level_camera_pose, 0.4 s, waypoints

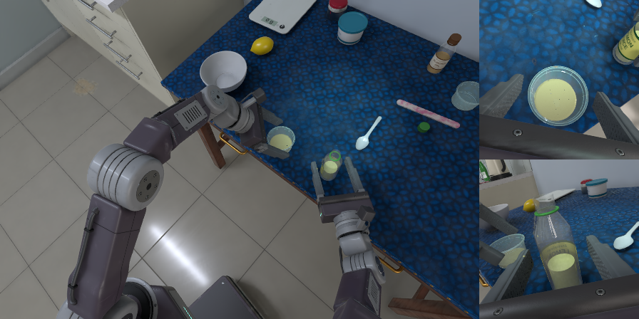R 149 715 293, -10 18 98, 99 0 10, 75. L 24 730 390, 61 79 6, 11 -1 -99, 97. Camera 774, -11 91 41, 99 12 0
R537679323490518598599500510075 L506682347561579506511499401097

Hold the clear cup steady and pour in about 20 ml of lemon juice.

R539669305490518598599500510075 L495667346561579506511499401097
